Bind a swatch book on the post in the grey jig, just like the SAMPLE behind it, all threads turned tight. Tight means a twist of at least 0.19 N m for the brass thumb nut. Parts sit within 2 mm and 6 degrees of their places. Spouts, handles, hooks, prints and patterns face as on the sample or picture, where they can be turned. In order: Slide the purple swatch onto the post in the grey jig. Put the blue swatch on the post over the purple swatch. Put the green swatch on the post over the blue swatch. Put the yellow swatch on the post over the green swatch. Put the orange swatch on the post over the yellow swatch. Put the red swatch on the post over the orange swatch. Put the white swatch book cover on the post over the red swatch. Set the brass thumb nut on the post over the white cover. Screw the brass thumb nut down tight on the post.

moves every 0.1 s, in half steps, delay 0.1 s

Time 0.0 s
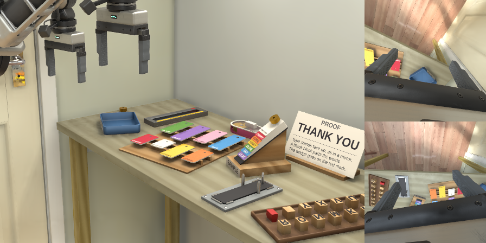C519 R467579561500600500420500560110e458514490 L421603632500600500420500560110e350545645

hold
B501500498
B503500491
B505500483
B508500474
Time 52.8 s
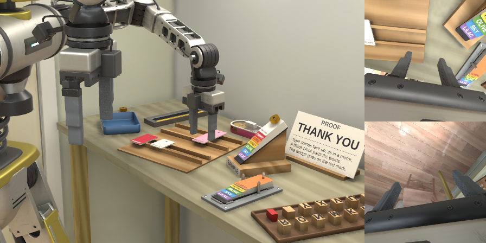C519 R466579458500600500523500597110e397515438 L512637613500600500569500428056e469559662

L424506577502494500500
L424510579500492502500
L424512579500492502500
L424516579502494502500
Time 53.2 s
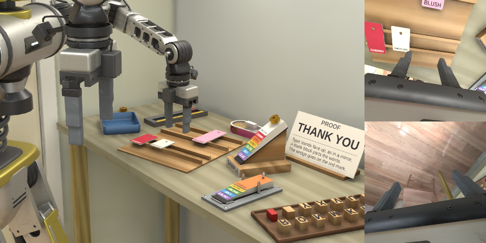C519 R466579458500600500523500597110e397514438 L495638630500600500573500432056e446563675

L426518577502494500500
L426520577500494500500
L430526571500494500500
L455536548e440504494
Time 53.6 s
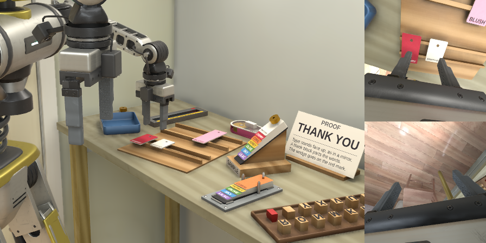C519 R466579458500600500523500597110e397514438 L479643647500600500576500435056e420566678

L480542522e486508497
L495530508
L498510500
L500500500500498500500
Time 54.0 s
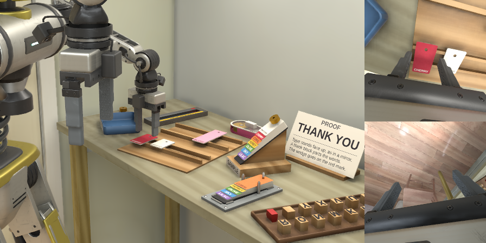C519 R466579458500600500523500597110e397514438 L474650652500600500577500436056e412567677

hold
L500502500
L500514500
L498526500500498500493
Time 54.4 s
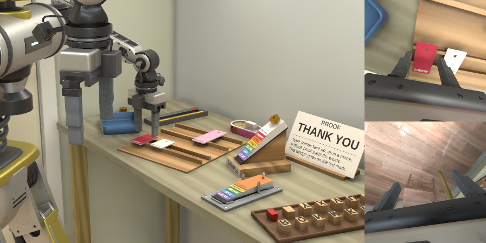C519 R466579458500600500523500597110e397514438 L474650652500600500577500436056e413567677

L498522502
L498510500
L500504500
hold
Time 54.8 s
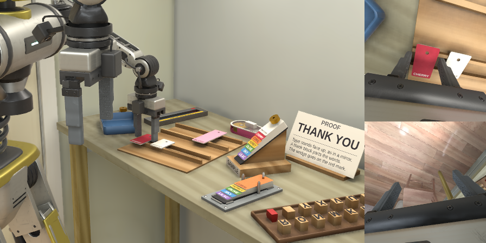C519 R466579458500600500523500597110e397514438 L474654652500600500578500437049e414567678

L500500500
L500500500500500500496
hold
hold
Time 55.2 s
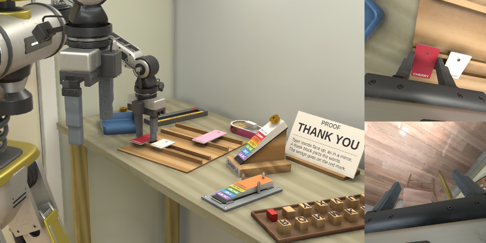C519 R466579458500600500523500597110e397514438 L474654652500600500578500437045e415567678

L500492500
L500484500
L500474500
L500470500
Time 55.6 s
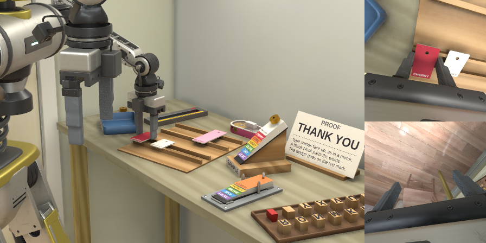C519 R466579458500600500523500597110e397514438 L474651652500600500578500437045e414567678

L500480500
hold
hold
hold
hold
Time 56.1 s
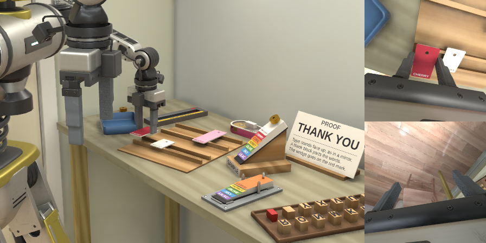C519 R466579458500600500523500597110e397514438 L474648652500600500578500437045e412566677

hold
L500500498
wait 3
L511488487
L525476472500502500500
L547472453500504500500
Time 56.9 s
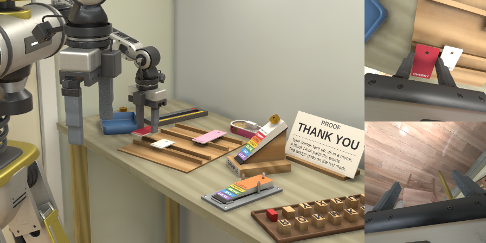C519 R466579458500600500523500597110e397514438 L475647651500600500578500437045e413566677

L565474436500506500500
L572478427500506502500
L574480425500506500500
L574480425500506500500
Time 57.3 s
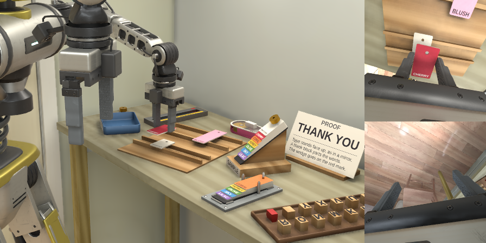C519 R466579458500600500523500597110e397514438 L490641636499600500575501434045e432565678

L574482425500506500500
Re500498500 L574486423500508500500e607474457
L574490423498508500500e602472448
L574492425500506498500
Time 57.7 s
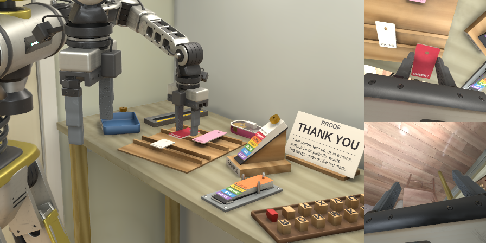C519 R466579458500600500523500597110e397514438 L506637619499600500571501430045e457561670

L572496423500506500500
L574498423500508500500
L576500423498508498500
L574502423498506498500
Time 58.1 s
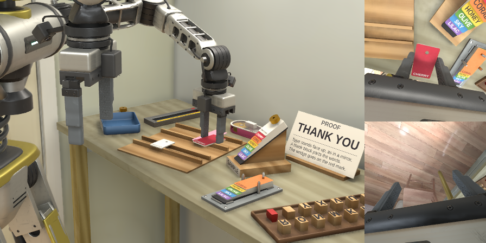C519 R466579458500600500523500597110e397514438 L522636602499600501567501426045e477557655

L574506423500506500500
L574508423500506500500e554508407
L574512427500506498500e546512404
L567518434500506498500
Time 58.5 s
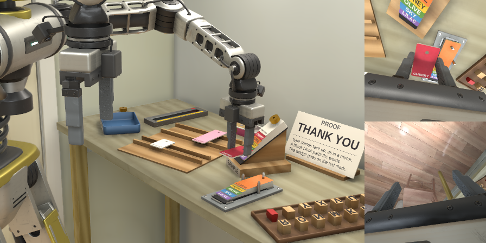C519 R466579458500600500523500597110e397514438 L539638584499600500564501423045e490559636

L556526443500506498500
L533534467
L511536491
L502524502
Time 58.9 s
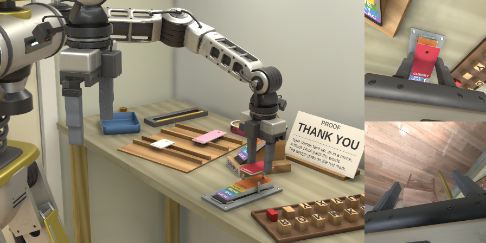C519 R466579458500600500523500597110e397514438 L548644574499600501561501421045e496565618

hold
hold
L500500502
hold
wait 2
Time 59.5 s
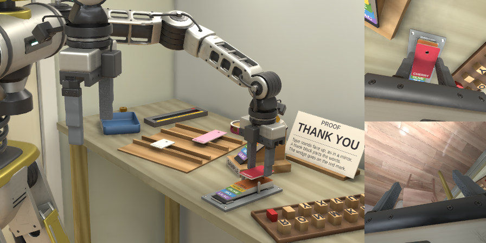C519 R466579458500600500523500597110e397514438 L548646575500600500561500421045e496566617

L500500502
hold
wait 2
L500504500
L500510500
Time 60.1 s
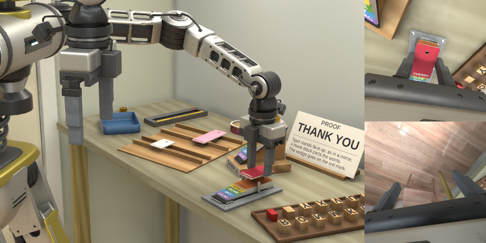C519 R466579458500600500523500597110e397514438 L548646575500600500561500421045e496566618

L500512498
L500512498
L498518500
L498522500
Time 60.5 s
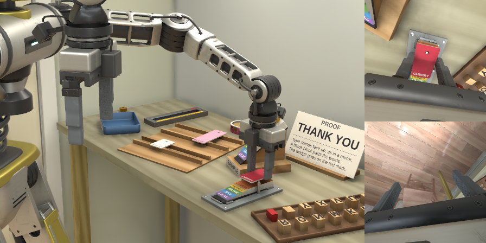C519 R466579458500600500523500597110e397514438 L549649575500600500562500421045e496568617

L500516500
L500508500
hold
hold
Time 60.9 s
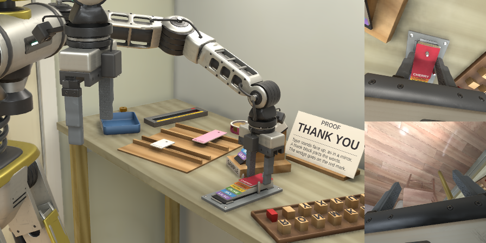C519 R466579458500600500523500597110e397514438 L548652575500600501561500421045e496570616

L500502500500500500503
hold
L500500500500500500508
hold
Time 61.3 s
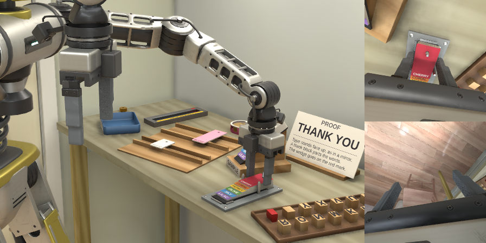C519 R466579458500600500523500597110e397514438 L548652575500600500561500421056e496570616

hold
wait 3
L500478500
L498454504
L477448526500498502500
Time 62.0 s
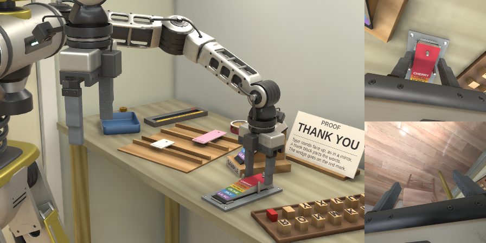C519 R466579458500600500523500597110e397514438 L548651575500600501561500421056e496569617

L455454550500496502500
L439466566500494500500
L432480574500492500500
L428488575500492500500
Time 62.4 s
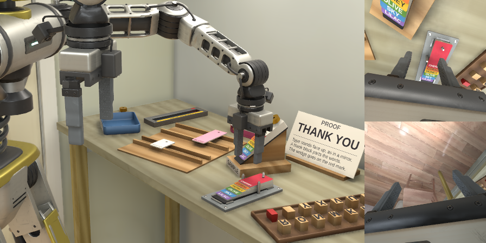C519 R466579458500600500523500597110e397514438 L540640584500600500564500423056e492561632

L428492577500494502500e443482589
L428496577500494502500
L430498577500492502500
L430502577500492502500
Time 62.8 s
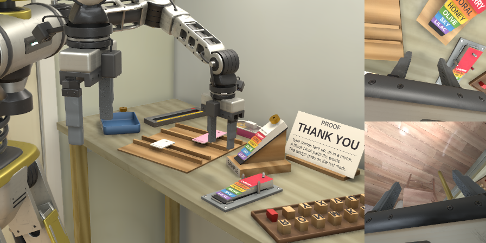C519 R466579458500600500523500597110e397514438 L524638601500600500568500426056e480557652

L430504577500492500500
L428508577502492500500
L428510577502494502500
L430514575500494502500
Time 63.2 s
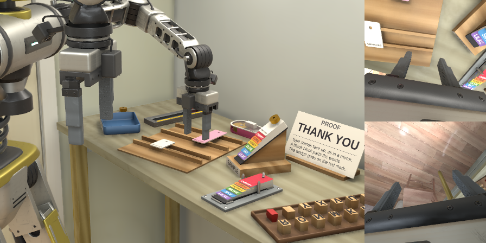C519 R466579458500600500523500597110e397514438 L508639618500600500572500431056e461560668

L430516575500492500500
L430520575500492500500
L437526570500494502500
L459536544502496502500
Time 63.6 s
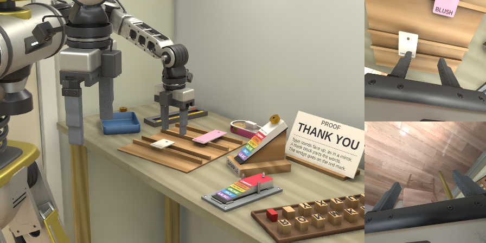C519 R466579458500600500523500597110e397514438 L493642635500600500576499435056e438564677

L482540518502498500500
L495526506
L500510502
hold
